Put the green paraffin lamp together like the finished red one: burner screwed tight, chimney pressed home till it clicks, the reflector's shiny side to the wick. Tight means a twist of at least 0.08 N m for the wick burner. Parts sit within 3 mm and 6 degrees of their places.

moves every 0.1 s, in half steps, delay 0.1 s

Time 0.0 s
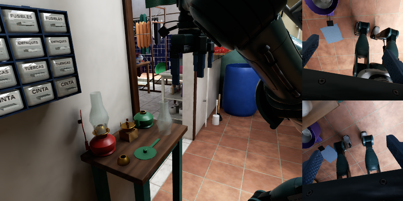C519 R560539476500600500574500567110e633496485 L525531386500600500574500567110e524492313

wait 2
L503500501501498497500
L507502502504496494500
L510502505507492491500e503504490
L515502505510490486500e506502487
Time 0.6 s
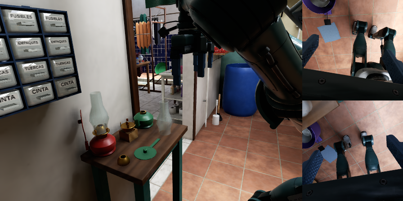C519 R560539476500600500574500567110e633496485 L526531387504600503572495570110e524493312

L520500510513488483500e507506485
L526500512515484477500e506510481
L529498515518480472500e505514479
L530492517519476470500e506516476
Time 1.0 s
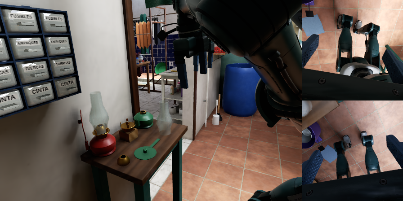C519 R560539476500600500574500567110e633496485 L531531389519597515560476576110e525495308

L533486520521474465500e506520475
L535480526523472458500e507522472
L534472530525468453500e507524472
L531460533525464446500e506528470
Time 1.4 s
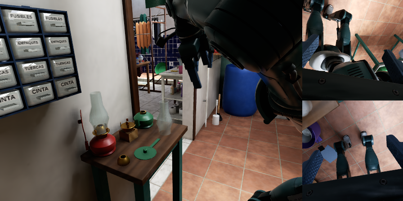C519 R560539476500600500574500567110e633496485 L539527394542583537532449580110e526499302

L527450535526464442500e504532471
L519440536526462435500e504536471
L508430533523462428500e501540474
L496420531523462422500e500544477
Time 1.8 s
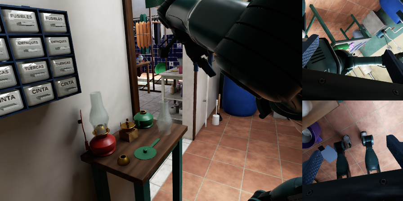C519 R560539476500600500574500567110e633496485 L543514402560549564480432571110e527506296

L481416530521462416500e497548480
L466414525518464408500e496548482
L448418521515468401500e493548488
L433428520511472396500e489550493
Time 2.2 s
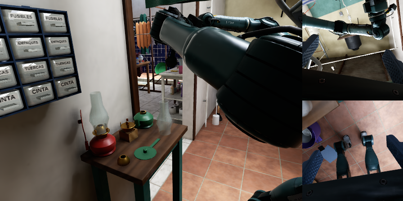C519 R560539476500600500574500567110e633496485 L536496407556498583424459550110e526516292

L420444519505476392500e487552498
L409462520500482389500e482552504
L404486524496488384500e480548509
L405514532491494382500e478542515
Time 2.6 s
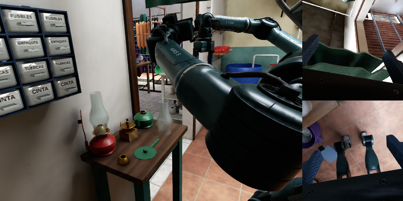C519 R560539476500600500574500567110e633496485 L517487412525463589413532538110e523527293

L413542542484500378500e474538522
L426568554478508368500
L444588563473516356500e468536535
Re500496500 L464596564473522356500e467526539
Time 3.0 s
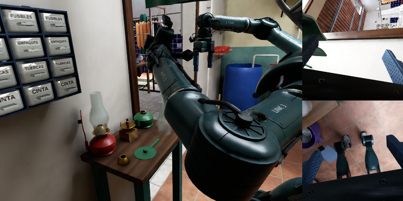C519 R560539476500600500574500567110e633496485 L501501423495469595484594530110e517535299

L484594561476522364500e468520541
L500594559474522365500e470514541
L513594555473518372500e473510542
L528586547470514381500e476506539
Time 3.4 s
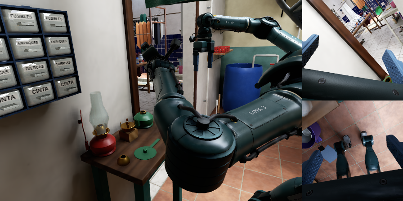C519 R560539476500600500574500567110e633495485 L500521436493496600574566508110e511539308

L537584544465510387500e475500543
L544580539460506395500e476492545
L543574531453502406500e477486547
L538568522449494418500e478482551
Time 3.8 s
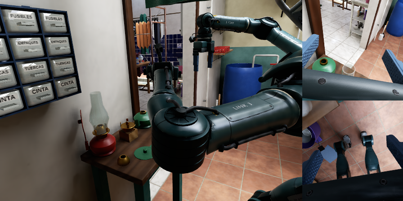C519 R560539476500600500574500567110e633496484 L509538444507526596600493494110e506537318

Re498500501 L532562512445488431500e482472549
L524554502440482441500e485462548
L518546491439478450500e489456545
L515538482442472457500e493452541
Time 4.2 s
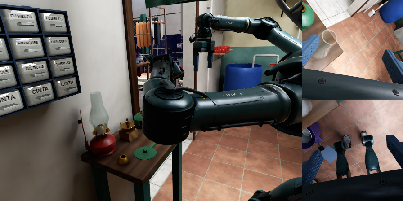C519 R560539476500600500574500567110e633496485 L515550445517559579585451518110e503530328

L510530475443468465500e497450537
L501524468443464472500e500448536
L497516463447462477500e505446530
L493508458451460484500e509446524
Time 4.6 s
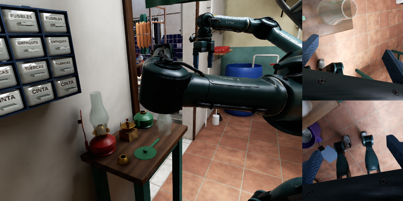C519 R560539476500600500574500567110e633496485 L516555439516583554563449559110e503519335

L490500455454458489500e511448524
L488492455457458492500e512450517
L486488456462460495500e514452516
L486486456465460498500e514458516
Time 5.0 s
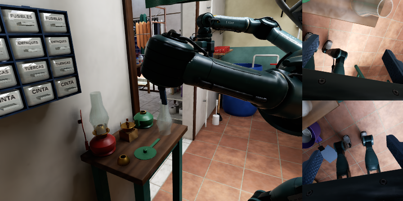C519 R560539476500600500574500567110e633496485 L513554429510595529537469588110e506508339

L487482458468462501500e515462512
L488480462474466503500e515464507
L490480465478470504500e515468505
L489482470481474505500e513472506
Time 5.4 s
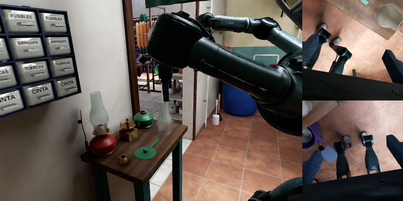C519 R560539476500600500574500567110e633496485 L511550421504599511512489599110e509501340

L490482474484478504500e512476504
L494484479488482502500
L496488484491486503500
L497494491494490502500
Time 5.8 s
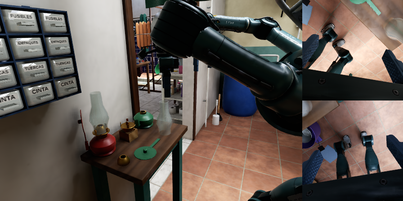C519 R560539476500600500574500567110e633496485 L509547416501600502498498600110e511497341

L498498494496496501500
hold
hold
hold
B503497502
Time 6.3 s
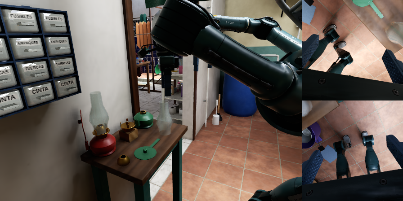C519 R560539476500600500574500567110e633496485 L509547416500600500496500600110e511497341

B509492505
B516485509
L499500504 B522479513
B528474516
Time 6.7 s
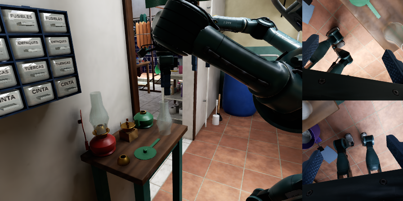C519 R557539482500600500572500569110e631496493 L508547421500600500494500600110e512497346

B532470518
B535467520
B537466521
B537466522
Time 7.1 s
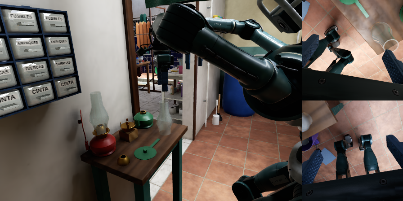C519 R551539498500600500568500573110e623496513 L506547434500600500488500599110e514497360

B536467521
B533470519
B530473517
B525477515
